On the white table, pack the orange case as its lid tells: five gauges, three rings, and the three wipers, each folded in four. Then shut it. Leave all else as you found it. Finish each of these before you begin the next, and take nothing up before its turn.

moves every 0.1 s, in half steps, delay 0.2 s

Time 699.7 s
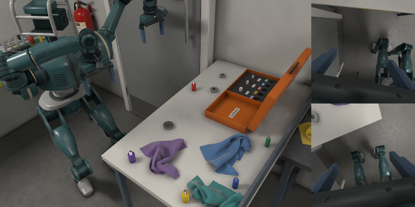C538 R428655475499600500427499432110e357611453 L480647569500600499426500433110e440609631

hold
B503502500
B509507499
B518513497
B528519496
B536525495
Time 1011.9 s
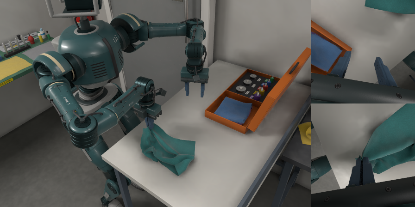C538 R473700461500600500582500442003e432641399 L525679486501600501403500525052e532634560

hold
R500500500
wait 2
R500500500501500497500 L499504494500510500500
R500502500500500496500 L498508488500520500500
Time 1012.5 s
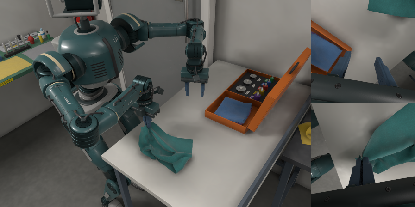C538 R472699463499600501582501443003e432641399 L525679486501600501403500525052e532634560

R500502500502500495500 L496512484500528500500
R501502502503500494500 L496514481500534500500
R503500501502500492500 L497516479500538500500
R500500500502500492500 L496516477500538500500
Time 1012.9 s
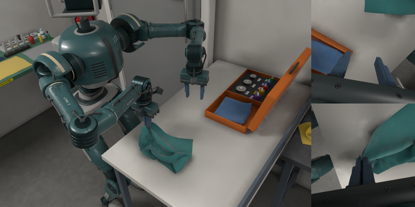C538 R472700463502600501582499443003e431642398 L525680484501600501407501537052e532635558

R500502500503500494500 L494516478500536500500
R502502499503500494500 L494516478500536500500
R501502502502500495500 L494516478499538503500
R501502502501500493500 L495514480499536503500
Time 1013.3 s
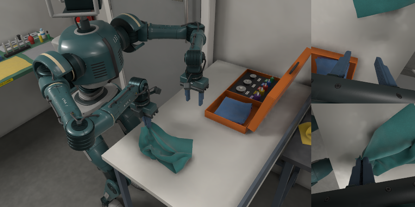C538 R472700463508600503582495443003e429642397 L524684479501600501421500562052e532637553

R500502500502500492500 L495514480500536500500
R499502498503500494500 L495516480499538498500
R500500500503500494500 L494516478500538500500
R501500502502500492500 L495516480500536500500e498498480
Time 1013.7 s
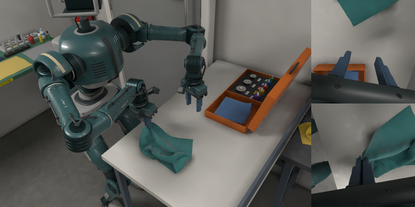C538 R473700463513599505582492443003e427643396 L523687474500600500442500581052e531638549

R500502500502500492500 L495516480500536500500
R500502500503500494500 L494516481498536501500
R501500502503500494500 L494516481498538501500
R501500502502500492500 L495518482500538500500
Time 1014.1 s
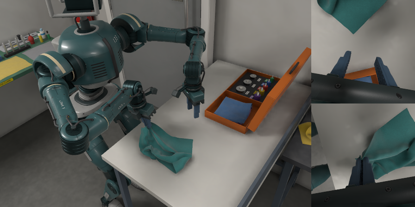C538 R472701463519598507581489443003e424644395 L522691470500600500467500594052e531639544

R500502500502500492500 L493518483500536500500
R500502500502500495500 L492518482500536500500
R500500500502500495500 L493518483500538500500
R500500500502500492500 L493518483500538500500
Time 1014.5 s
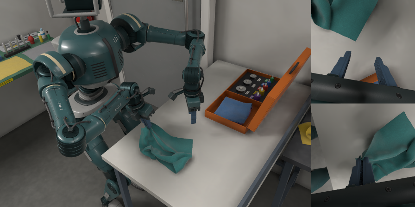C538 R473701463524597509581485443003e421645393 L520695465500600500495500600052e530640540

R500502500502500492500 L491518484500536500500
R501502502503500494500 L491520484500536500500
R501502502503500494500e491498496 L491520484500536500500
R500500500502500492500 L490520487500536500500
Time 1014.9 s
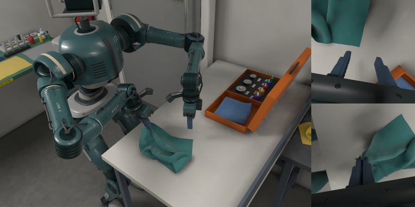C538 R473701463529595510580482442003e419646393 L519699462500600500524500597052e529642536

R500500500502500492500 L489520485498538501500
R500502500503500494500 L489520485498538501500
R500502500503500494500 L490520487500536500500
R500500500501500493500 L490522487500536500500
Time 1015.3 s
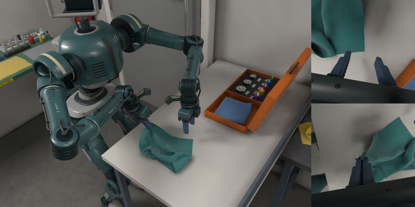C538 R473701463534593512579479442003e417647392 L516703458500600500550500587052e527644533

R501500502501500493500 L490520487500536500500e495500487
R503500501503500494500 L490520487500536500500
R500502500503500494500 L493514488500528500500
L494510494500518500500
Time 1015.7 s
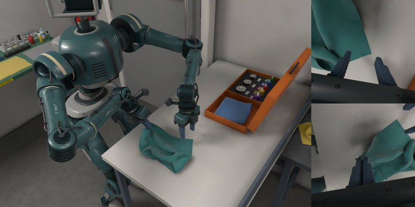C538 R473701464539591514577476441003e414648391 L514708456500600500572500569052e526645530

R500500500 L496504498
L499502498500502500500
hold
hold
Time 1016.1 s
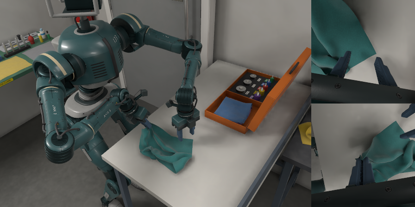C538 R473702464541590515577474441003e412649390 L513710454500600500582500558052e525646528

L500506500
L500514500
L500522500500502500500
L501526497
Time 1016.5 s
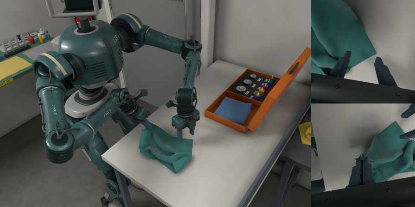C538 R473701464541590515577474441003e412648390 L513710454500600500582500558052e525646527

L498528497
L499528498
L501522497
L499514498498502501500
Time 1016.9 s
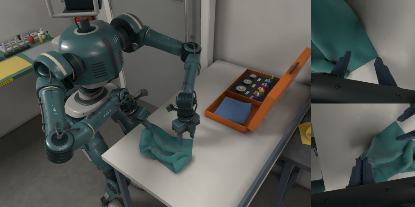C538 R473701464541590515577474441003e412648390 L513716453500600500582500557052e524649527

hold
hold
hold
L500500500
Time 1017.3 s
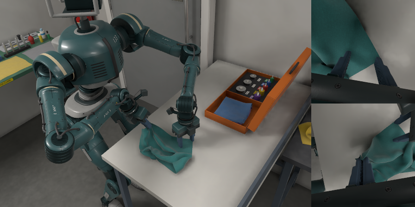C538 R473701464541590515577474441003e412648390 L513719453500600500583501556052e523651527

L500504500
hold
L500506500
hold
L500504500
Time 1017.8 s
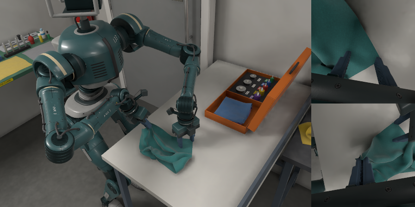C538 R473701464541590515577474441003e412648390 L513720453500600500583501556052e523651527

L500506500
hold
hold
L500506500500500500500
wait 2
L500504500500500500490
L500504500500500500490
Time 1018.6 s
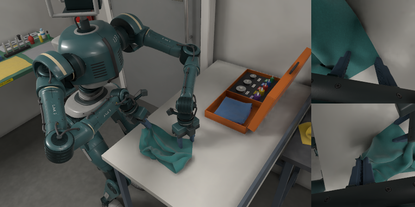C538 R473701464541590515577474441003e412648390 L513720453500600500583500556052e523651526

L500504500500500500490
L500506500500500500490
L500504500500500500490
L501504502500500500490
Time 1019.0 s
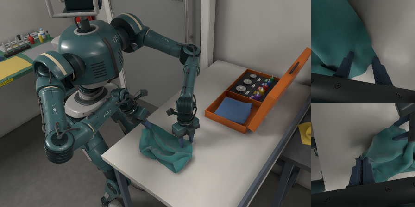C538 R473701464541590515577474441003e412648390 L513720453500600500583500556037e523651526

L501506502500500500490
L501506502501500502490
L498504501501500502490
L498504501500500500493
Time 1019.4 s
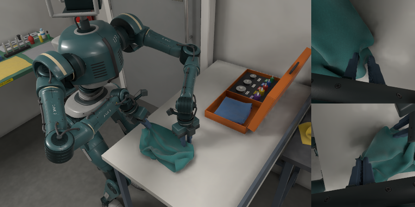C538 R473701464541590515577474441003e412648390 L513720453500600500583500556017e523651526

L498506501500500500494
hold
hold
hold
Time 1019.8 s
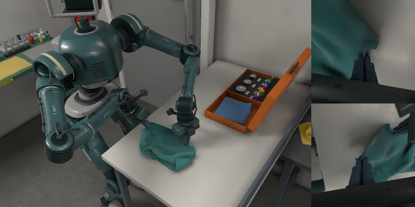C538 R473701464541590515577474441003e412648390 L513720453500600500583500556003e523651526

L501504502
hold
hold
hold
L501506502
hold
hold
hold
hold
L501504502
hold
hold
L500506500
hold
hold
L501504502
hold
hold
hold
L501506502
hold
hold
hold
hold
L501504502
hold
hold
L501506502
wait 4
L501504502
hold
hold
L501506502
hold
hold
hold
L501504502
hold
hold
L501506502
hold
hold
R504492495 L504496507501492502500
R509484492 L508484514502482503500
